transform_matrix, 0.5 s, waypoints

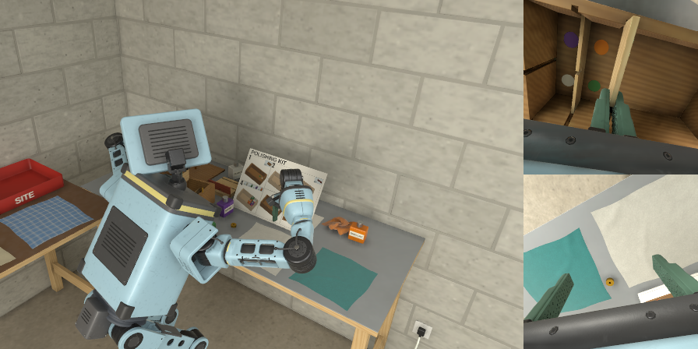R 411 -329 193, 0 0 -100, 1 100 0, 110. L 351 302 136, 1 1 -100, -38 92 0, 6. Base. Camera -644 -1161 1137, 64 60 -48, 70 -71 6
right matrix: -1.000 0.007 0.004 0.411 0.007 1.000 -0.003 -0.329 -0.004 -0.003 -1.000 0.193; gripper: 0.110
left matrix: -0.924 -0.382 0.009 0.351 -0.382 0.924 0.005 0.302 -0.010 0.002 -1.000 0.136; gripper: 0.006
base: 0.000 0.000 0.000

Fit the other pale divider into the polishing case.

left matrix: -0.924 -0.382 0.008 0.351 -0.382 0.924 0.005 0.302 -0.010 0.001 -1.000 0.098; gripper: 0.000
